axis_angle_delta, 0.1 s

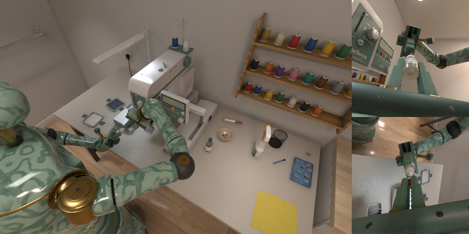R 408 -38 317, -29 65 -70, -30 63 71, 5. L 382 11 260, 30 -64 71, -91 -42 1, 24. Base. Camera 56 -559 1014, 56 37 -74, 54 -84 -1

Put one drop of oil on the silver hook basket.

right position: 0.0 0.0 0.0; gripper: 0.0
left position: 0.0 0.0 0.0; rotation: -0.34 -0.93 0.13 0.1; gripper: 2.1
base: 0.0 0.0 0.0
